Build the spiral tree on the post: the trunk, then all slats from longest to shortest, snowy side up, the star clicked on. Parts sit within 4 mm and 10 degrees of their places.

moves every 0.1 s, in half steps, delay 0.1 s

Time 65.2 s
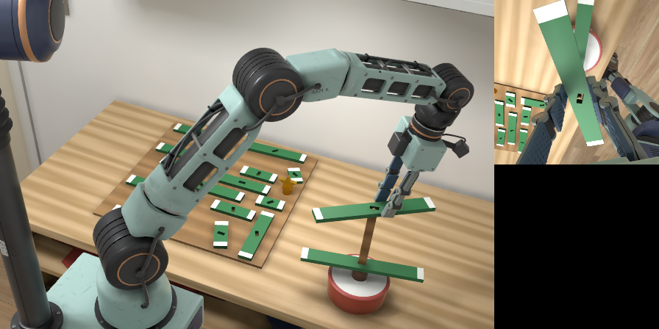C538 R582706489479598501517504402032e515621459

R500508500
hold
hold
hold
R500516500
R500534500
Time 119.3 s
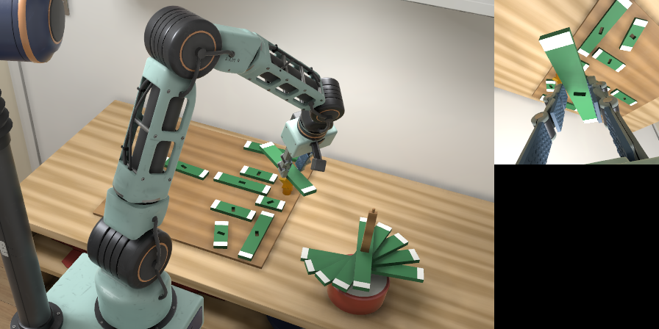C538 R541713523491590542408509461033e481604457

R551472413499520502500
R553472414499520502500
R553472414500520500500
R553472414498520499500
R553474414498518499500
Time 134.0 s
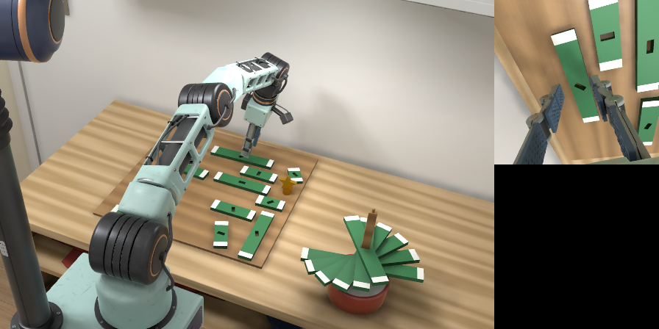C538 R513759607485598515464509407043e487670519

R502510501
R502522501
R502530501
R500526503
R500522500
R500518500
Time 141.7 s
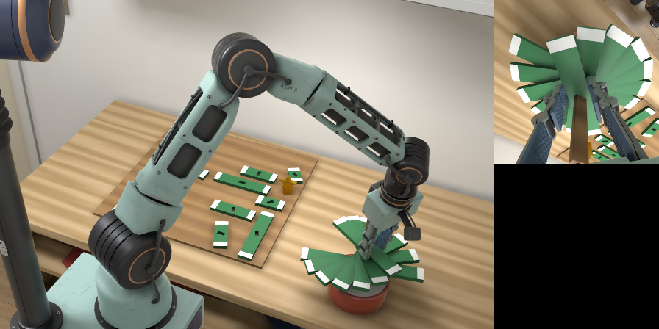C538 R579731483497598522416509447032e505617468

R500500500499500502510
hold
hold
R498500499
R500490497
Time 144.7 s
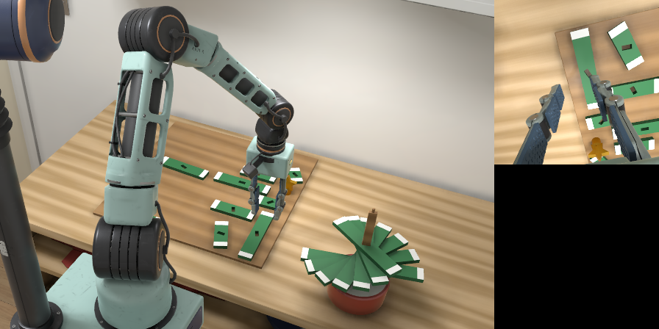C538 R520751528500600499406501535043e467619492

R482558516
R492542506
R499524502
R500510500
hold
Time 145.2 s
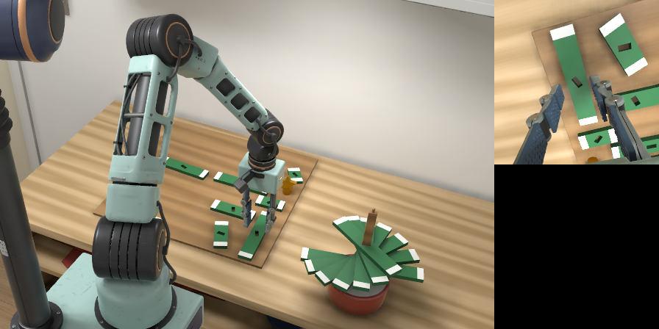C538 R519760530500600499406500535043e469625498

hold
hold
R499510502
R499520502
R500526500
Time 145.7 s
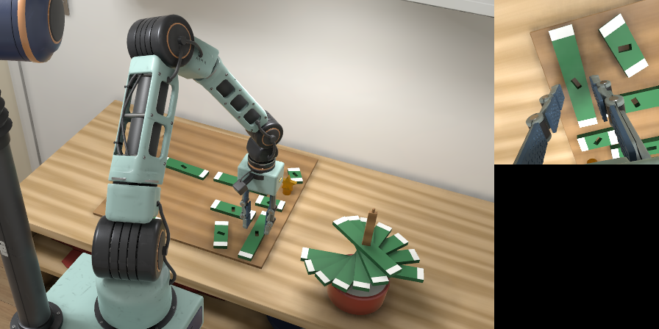C538 R518763530500600499406500535043e469626499

R500526500
R500522500
R500516500
R500508500
R500502500
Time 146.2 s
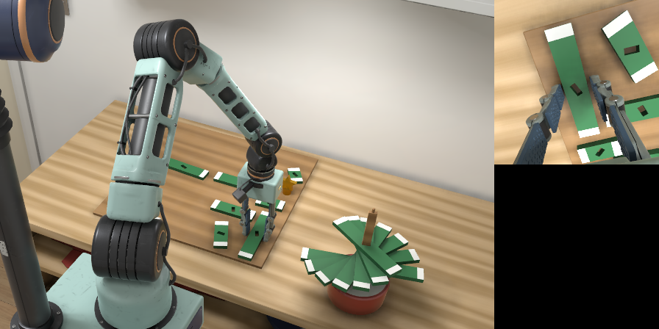C538 R518767530500600500406500535043e471628501

hold
R500500500500500500480
hold
hold
hold
hold
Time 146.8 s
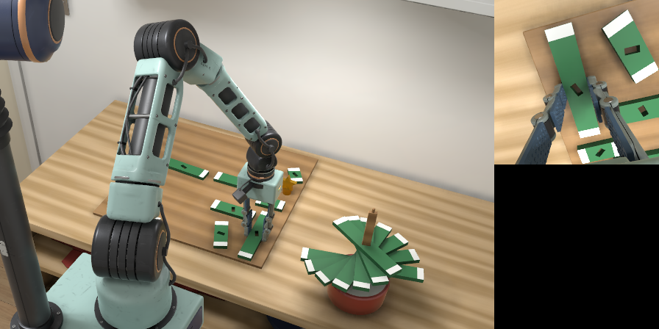C538 R518767530500600500406500535033e471628501

hold
hold
hold
R501482498
R504462495500496500500
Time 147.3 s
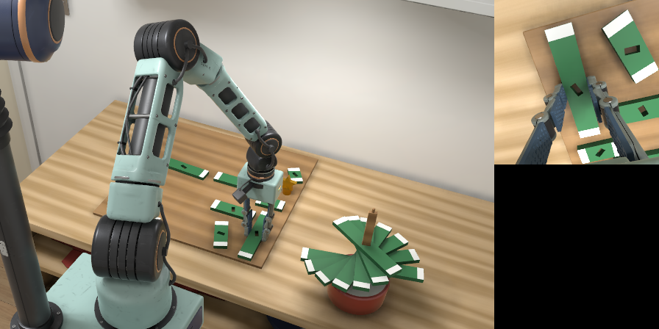C538 R519766530500600500406500535032e471628501

R512440489500486500500
R520428482500476500500
R528422476500470500500
R533424470500466500500
R535428467499466502500
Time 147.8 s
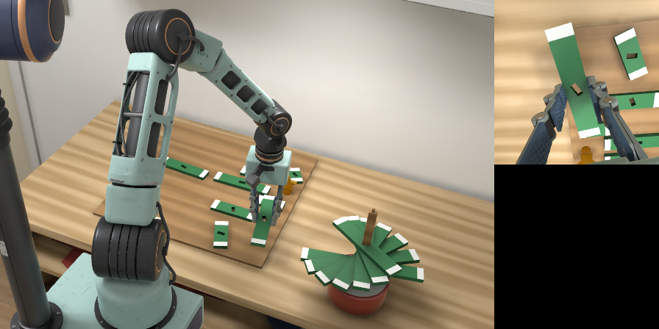C538 R525746525501600501401501513032e470616488

R535430467497466500500
R539430465498466499500
R541432463500466500500
R542434462499466502500
R543434460497464500500
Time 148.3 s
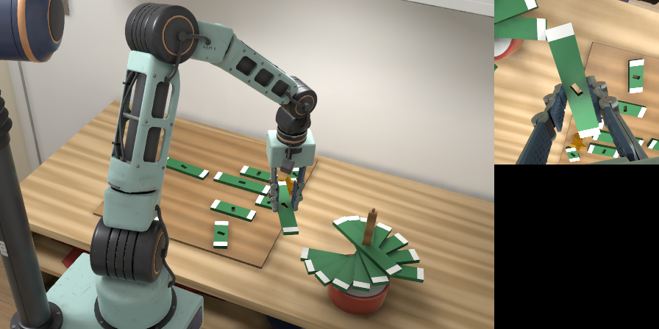C538 R537725513500600500403500477032e473609475

R544436459498464499500
R546438457500466500500
R547440456500466500500
R548444457500466500500
R550446455498466499500
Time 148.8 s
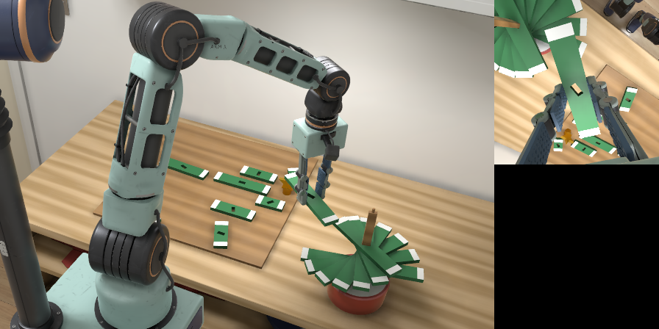C538 R548710502500600500414500449032e476605465

R551448454498466499500
R554452451500464500500
R555458449500466500500
R559468447500466500500
R560480446498468499500
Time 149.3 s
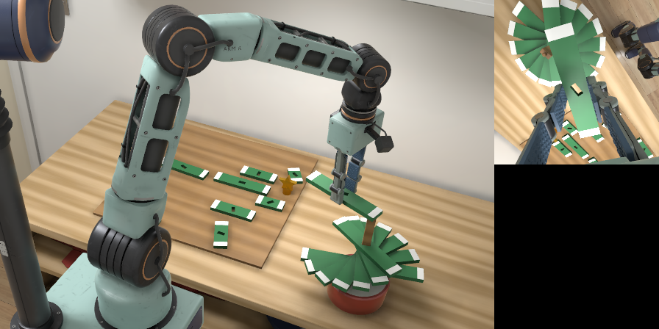C538 R563698489500600500435500424032e482605461

R556498448498478499500
R546512457
R531520471498498499500
R520520482
R509512492
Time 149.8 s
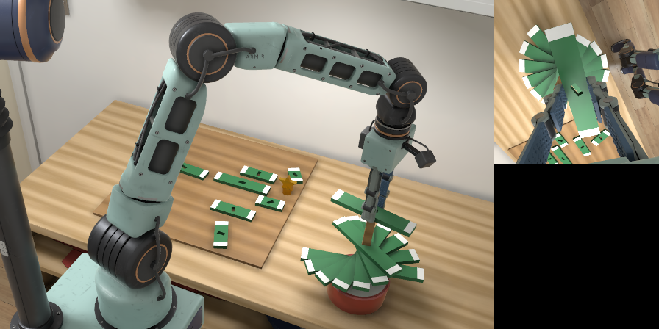C538 R574700478500600499443499418032e490608463

hold
hold
hold
R503500521
R507500539500498500500
R507504545
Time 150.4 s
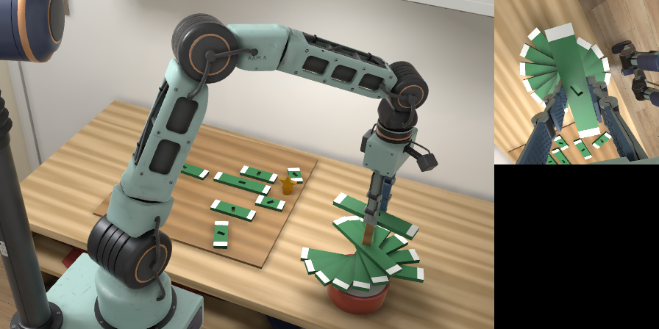C538 R575701481500600499443499418032e491609465

R507508539
R504512524
R501514511
R500516503
R500516500
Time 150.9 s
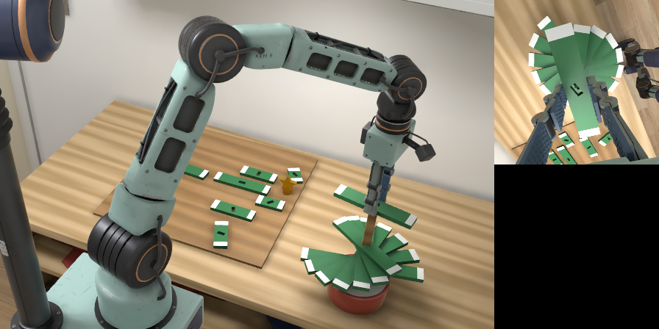C538 R576704488500600499444499417032e493611468

R500516500
R500514500
hold
hold
R500500500
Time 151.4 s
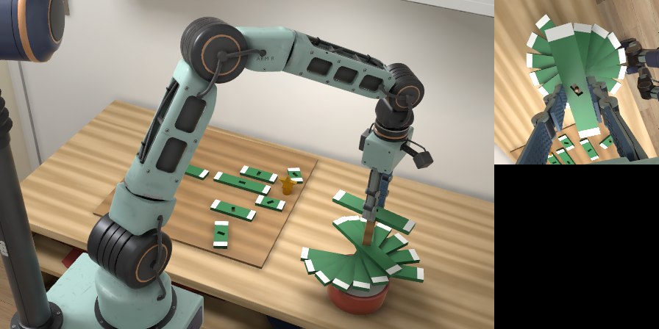C538 R576707488500600499444499417032e493612469

hold
R500504500
R501516498
R501536498
R500558500
R499572502
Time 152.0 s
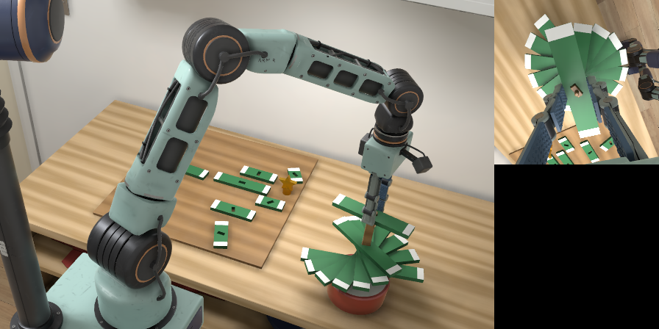C538 R576715488500600499444499417032e495613470

R499570502
R500558500
R501540498
R500526500
R500512500
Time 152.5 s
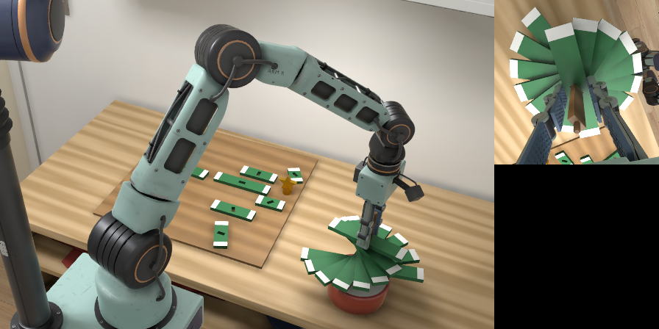C538 R576729488500600499444499417032e499617474

hold
hold
R500500500500500500510
hold
hold
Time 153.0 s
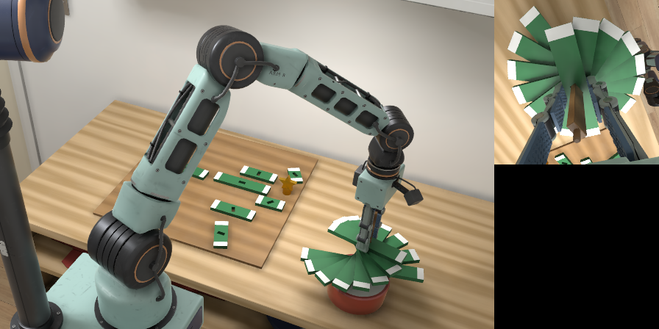C538 R576729488500600499444499417038e499617474

hold
R495494503
R484482513
R469474529
R452470549500498500500
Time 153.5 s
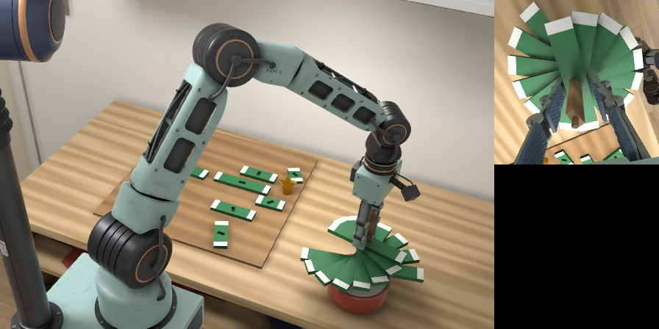C538 R571725493500600499444500417043e496615473

R441476565500494500500
R439488574499494502500
R439500577499494502500
R439508580502494501500
R439512580502494501500
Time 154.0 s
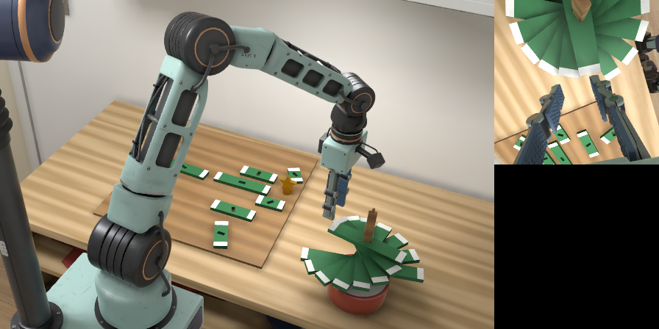C538 R554724513500600499449499414043e486613476

R442518579500494500500
R444522581500494500500
R442524579500494500500
R442528579502494501500
R445530579502494501500
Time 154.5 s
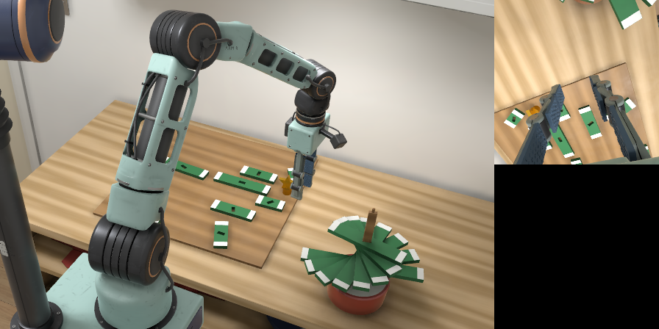C538 R539730535500600499454499411043e480616485

R448532576500494500500
R446532578501494498500
R448536576503496500500
R449538577502496501500
R449540577502494501500
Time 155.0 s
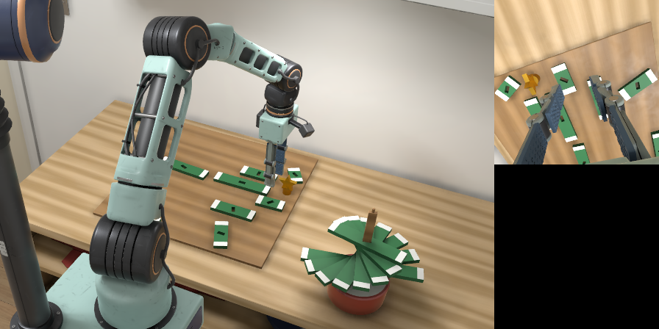C538 R524740557500600499458499409043e476625497

R450542576503494500500
R450546573501494498500
R454550571500494500500
R457550565
R467548553503498500500
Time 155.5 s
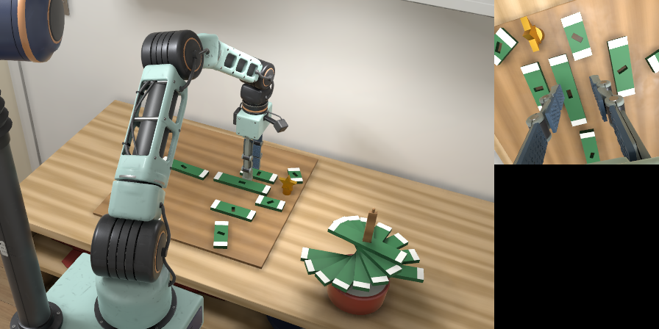C538 R512752574500600498462499407043e472639509

R477540538
R486532520
R495520509
R497508503
hold
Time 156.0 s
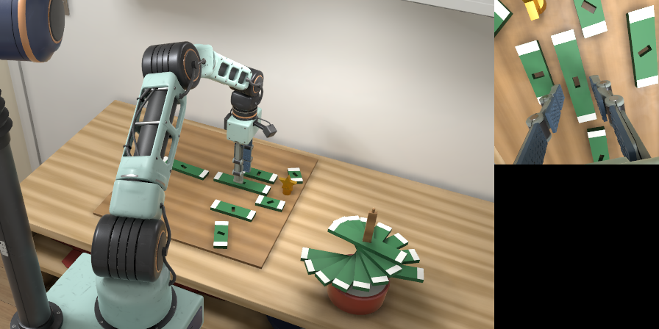C538 R509760580501600499463500407043e471645513

R500500500
hold
R500506500
R500516500
R500524500
R500526500
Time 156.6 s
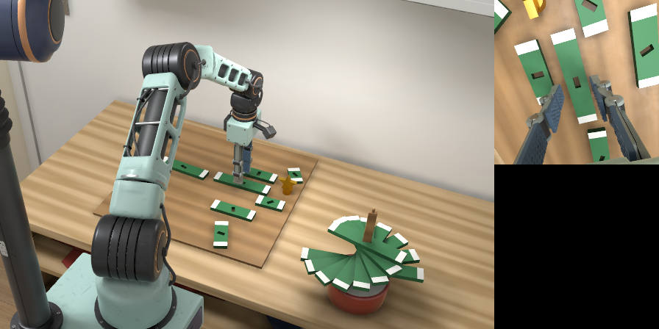C538 R508763580501600500463500407043e472647514

R500524500
R500518500
R500512500
hold
hold
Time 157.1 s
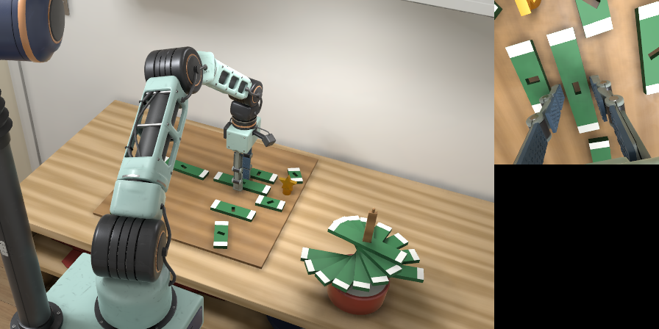C538 R508767580501600500463500407043e472649515

R501500498500500500480
hold
R500500500
hold
hold
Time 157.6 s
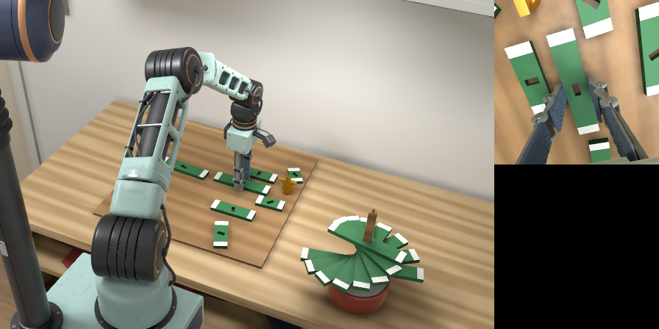C538 R508767580501600500463500407033e472649515

hold
hold
hold
R500482500
R501460498
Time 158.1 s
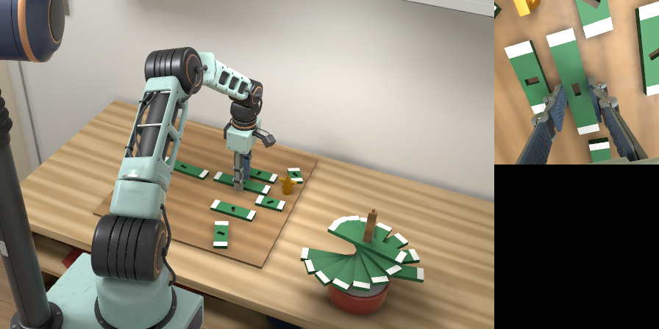C538 R508766580501600500463500407032e472648515

R508434491
R517420483499498502500
R528414469499496502500
R538418457500496500500
R545426449500496500500
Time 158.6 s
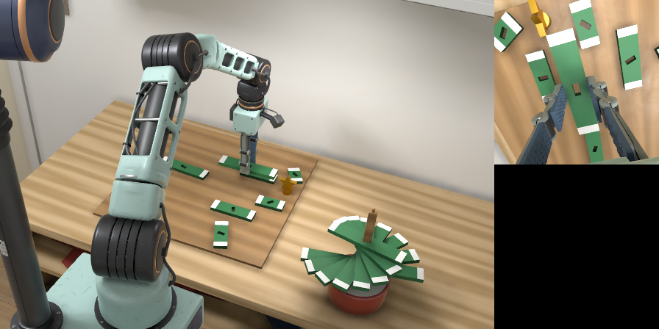C538 R516743572501600501465501406032e473635506

R549434444497496500500
R554440441497496500500
R557444438500496500500
R558448436500496500500
R559450435498496499500
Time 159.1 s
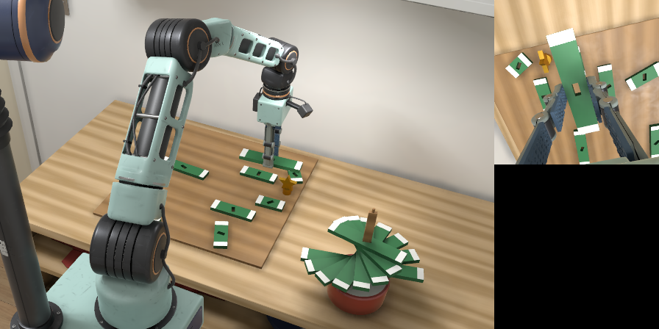C538 R531727555501600500469501405032e478623494

R560454433497496500500
R559456432499496502500
R562458432500496500500
R563460430498494499500
R563464430
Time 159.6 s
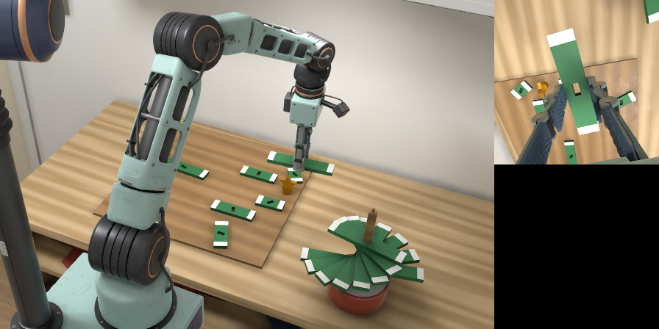C538 R546716538501600500473500404032e483616483

R563466430500496500500
R563466430500496500500
R563468430498496499500
R564470429498496499500
R564472429500496500500
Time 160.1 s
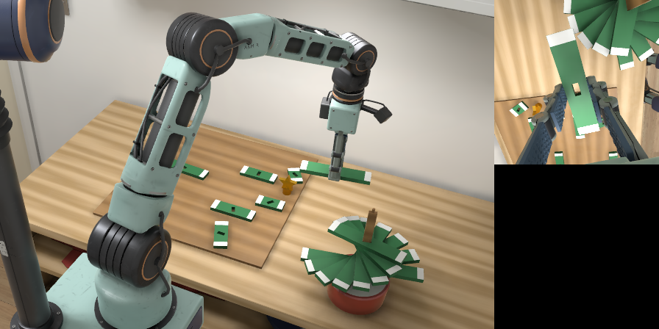C538 R565706516501600499477500403032e490614475

R565472427500496500500
R564476429
R557482438498498499500
R548488449
R535494464
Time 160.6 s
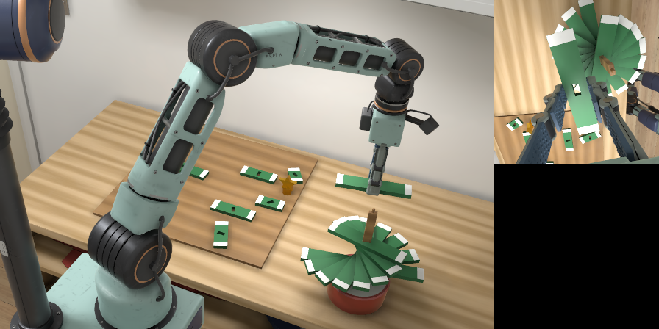C538 R581701499501600499479499402032e498615471

R522496477500500500500
R510498488
hold
hold
hold
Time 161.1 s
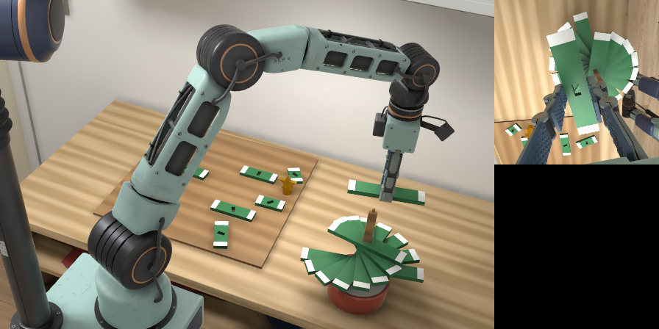C538 R583701497500600499479499402032e500615470

R490500490
R481500476
R473500467
R471504466
R476508472
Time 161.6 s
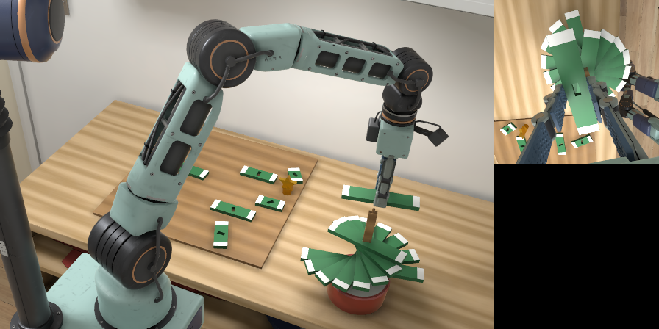C538 R577701490501600500479500402032e495611466

R487512481
R494512492
R498514499
R502514501
R500514500e500504510
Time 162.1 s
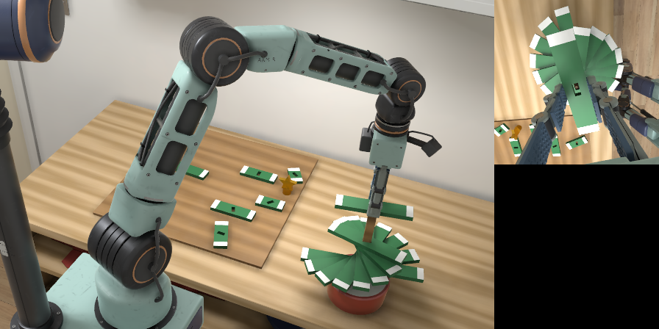C538 R576705488500600499479499402032e494610465

R500512500
R499512502
hold
hold
hold
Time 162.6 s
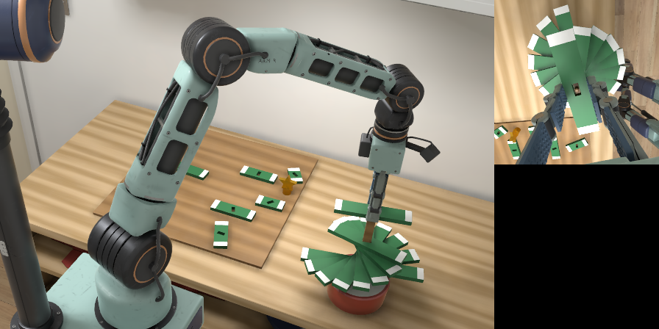C538 R576707488500600499479499402032e494611466

R500514500
R501534498
R501554498
R500564500
R500562500
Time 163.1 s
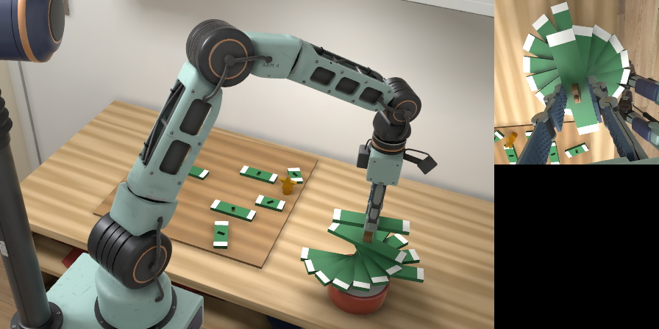C538 R576720488500600499479499402032e497613468

R500552500
R500534500
R500522500
R500510500
hold
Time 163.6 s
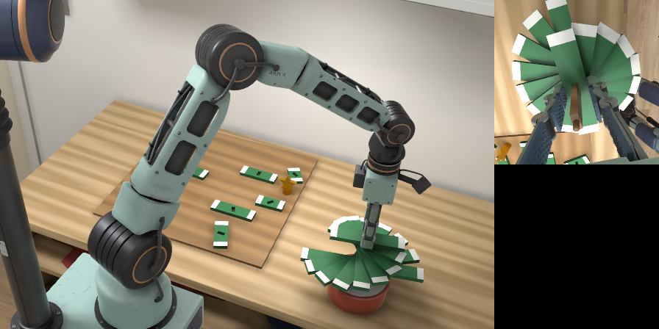C538 R576727488500600499479500402032e499616470

hold
R500500500500500500510
hold
hold
hold
R490494502
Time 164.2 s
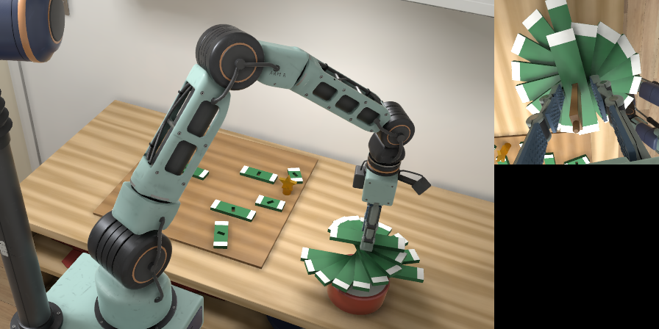C538 R576727488500600499479500402043e499616470

R475486505
R460478511
R449474515
R436476527500502500500
R425486547
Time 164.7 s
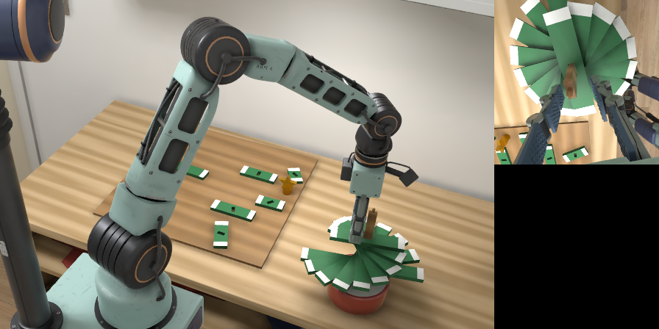C538 R564721492501600500478500402043e490610467

R421498562499504502500
R421506567499506502500
R424510570499506502500
R425514573502506501500
R426518574502504501500
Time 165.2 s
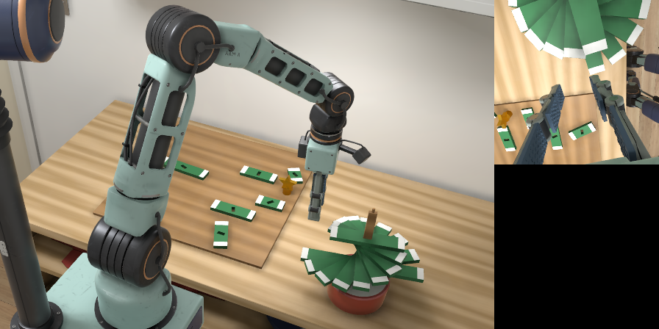C538 R543723511501600499474500404043e479607469

R429518574502504501500
R428518575500506500500
R429520574500506500500
R430522575502504501500
R432524576502504501500
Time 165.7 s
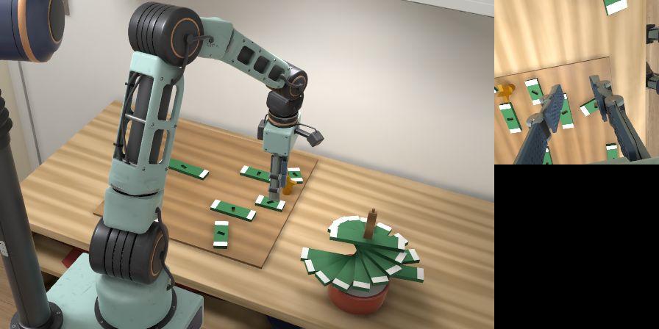C538 R523728531501600499469500405043e473610477

R432524576502506501500
R433524575502506501500
R433526575500506500500
R432528576500506500500
R432528576502504501500
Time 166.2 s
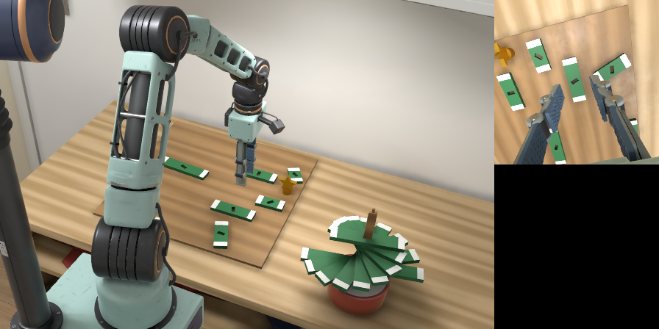C538 R506735550501600499464499407043e466617489

R433528575502504501500
R435530576502506501500
R435532576503506500500
R435534576503504500500
R436534574500504500500
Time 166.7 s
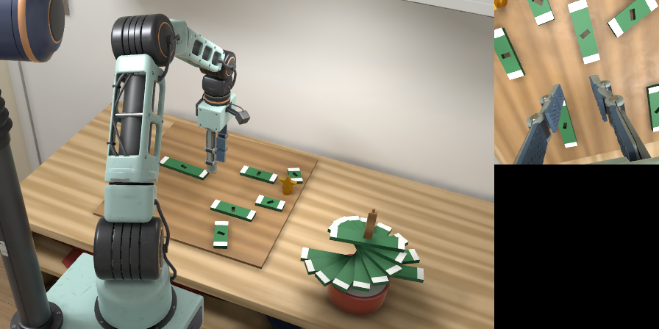C538 R486744573501600499460500408043e459629503

R438536576500506500500
R439540574
R444540565503502500500
R453540557503502500500
R466536544
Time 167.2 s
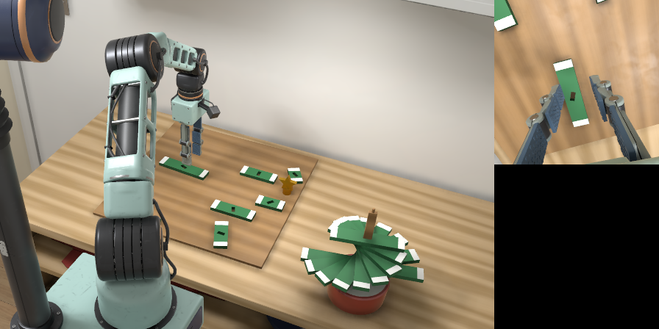C538 R471754590501600499457499410043e453647515

R480532525
R491520511
R497508503502500501500
hold
hold
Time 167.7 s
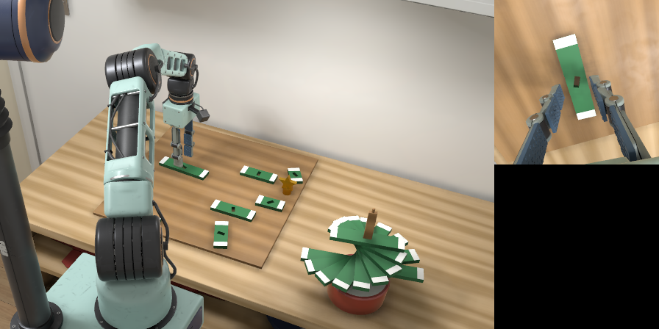C538 R467760595501600499456500410043e452652517

hold
R500510500
R500522500
R501528498
R500526500
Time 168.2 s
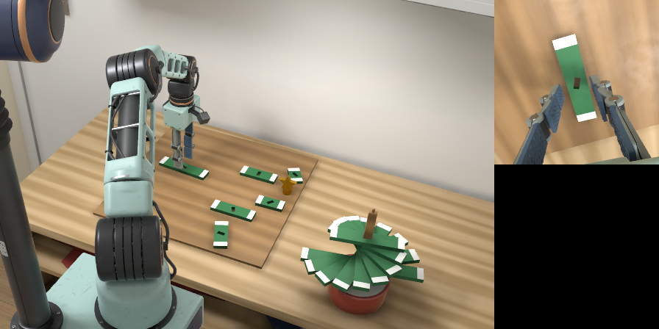C538 R467763595501600499456500410043e452654518

R500522500
R500516500
hold
R500502500
R500500500500500500480
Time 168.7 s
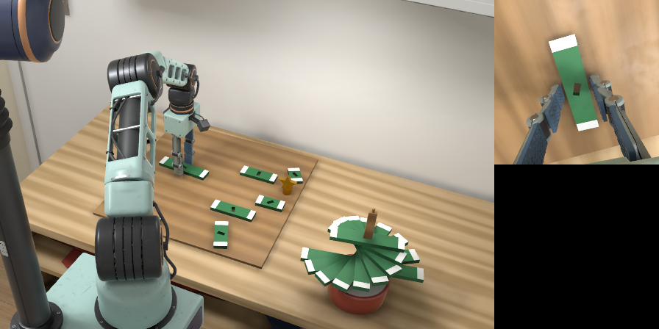C538 R467767595501600500456500410043e452656519

hold
hold
hold
hold
hold
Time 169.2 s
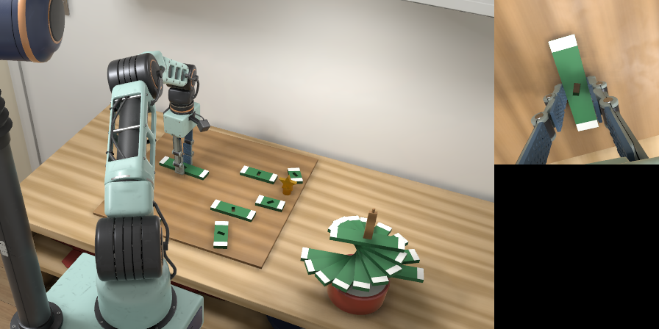C538 R467767595501600499456500410033e452656519

hold
hold
R504482498
R508462494
R525446479500496500500
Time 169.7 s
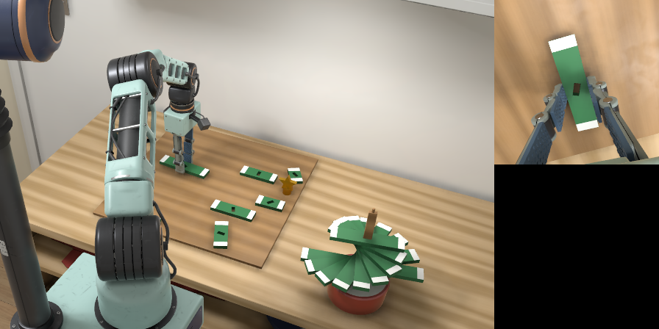C538 R468763595501600500456500410032e453653518

R543438463500492500500
R558436452500490500500
R564440444497488500500
R566446443497486500500
R568450442498486499500
